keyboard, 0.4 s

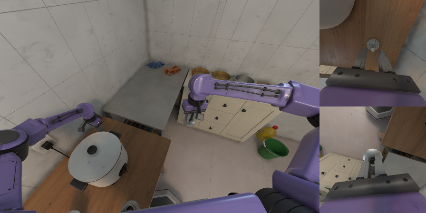R 151 458 332, 0 100 0, -99 0 -13, 16. L -429 692 414, 0 100 0, -92 0 39, 36. Base. Camera 1521, 0 74 67, 100 0 0

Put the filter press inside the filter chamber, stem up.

R> x7 L> f21
